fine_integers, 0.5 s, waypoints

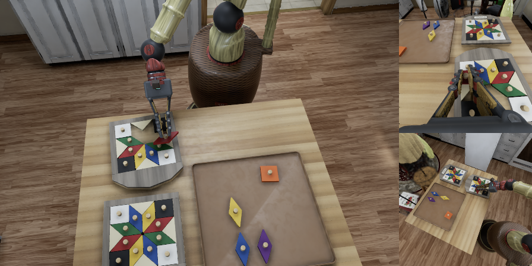R 575 -184 98, 72 20 -67, 27 -96 0, 13. Base. Camera 1160 16 1025, -54 -7 -84, -11 99 -1
57452,-18417,9824,-27430,-3813,-12268,1265,0,0,0

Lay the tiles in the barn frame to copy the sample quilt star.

54787,-23062,8250,-27393,-4827,-11576,0,2,0,0
